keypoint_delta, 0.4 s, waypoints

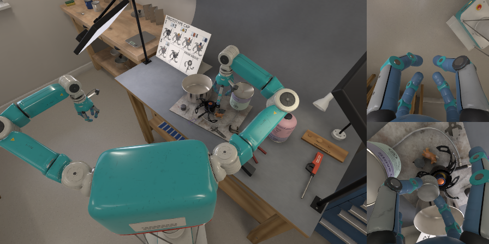R 168 693 717, -1 100 0, -93 -1 38, 28, tips 0 -20 123, 76 0 122, 0 22 123, -76 0 122. L -506 742 625, 0 100 0, 99 0 11, 25, tips 0 19 123, 19 0 123, 0 -19 123, -19 0 123. Base. Camera 1737, -4 79 61, 100 5 0

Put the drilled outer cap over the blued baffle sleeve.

R451549526486499507512499494t500511495i500500500m500485493r500500500 L500500500505499501496499500t500500500i500500500m500500500r500500500 B500500500
